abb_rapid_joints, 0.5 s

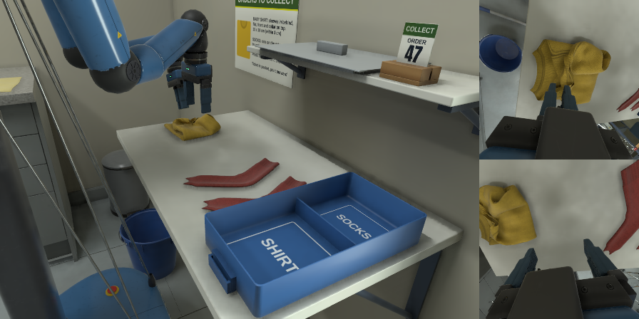R joints -38 13 95 0 -109 31, 418 50 967, 0 -1 -100, 12 -99 1, 89. L joints 20 4 92 19 -101 -11, 447 276 899, 3 -33 -94, 11 -94 33, 14. Torso joints 806. Base. Camera 73 -860 1257, 43 79 -44, 88 -47 1
T_ROB_R: MoveAbsJ [-38.5,13.0,95.4,-0.4,-108.6,31.2], vmax, fine, tool0;
T_ROB_R: g_MoveTo 89.5;
T_ROB_L: MoveAbsJ [20.5,4.2,92.2,19.0,-100.9,-10.9], vmax, fine, tool0;
T_ROB_L: g_MoveTo 14.1;
Set_torso [806.3];
Set_base [0.0,0.0,0.0];

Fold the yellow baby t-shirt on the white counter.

T_ROB_L: MoveAbsJ [12.7,1.9,100.7,9.0,-103.7,-3.8], vmax, fine, tool0;
T_ROB_L: g_MoveTo 11.2;
Set_base [-0.1,-0.1,0.0];
